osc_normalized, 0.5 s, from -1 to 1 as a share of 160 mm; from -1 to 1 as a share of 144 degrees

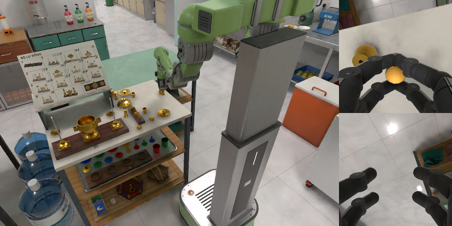R 391 -466 232, 22 -10 -97, 42 91 0, 45, tips 18 -31 147, 18 31 147, -18 30 147, -18 -31 147. L 594 63 80, 0 0 -100, -97 25 0, 0, tips 19 4 146, 18 -6 146, -18 -5 146, -18 5 146. Base. Camera -589 724 901, 68 -41 -61, -53 -85 -3

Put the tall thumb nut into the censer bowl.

[0.000, 0.003, 0.001, 0.000, 0.000, 0.000, 0.27, 0.000, 0.000, 0.000, 0.000, 0.000, 0.000, 0.000, 0.000, 0.000, 0.000, 0.000, 0.000, 0.004, 0.656, 0.248, -0.002, 0.000, 0.057, 1.00, -0.001, -0.052, -0.051, 0.000, 0.056, -0.075, 0.000, 0.054, -0.078, 0.000, -0.057, -0.075, 0.000, 0.000, 0.000]
